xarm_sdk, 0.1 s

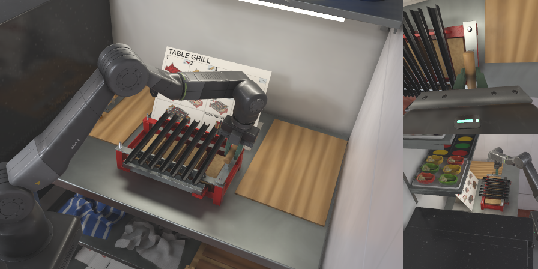R 405 -551 142, 4 14 -99, -26 -96 -14, 21. Base. Camera -566 -554 982, 78 8 -62, 15 -99 6
arm.set_servo_cartesian([405.5, -550.7, 142.3, -171.8, -0.4, -15.0])
arm.set_gripper_position(164)
base.move(0.0, 0.0, 0.0)

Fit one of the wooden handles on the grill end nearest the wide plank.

arm.set_servo_cartesian([405.5, -550.7, 132.4, -171.8, -0.2, -15.0])
arm.set_gripper_position(1)
base.move(0.0, -0.1, 0.0)
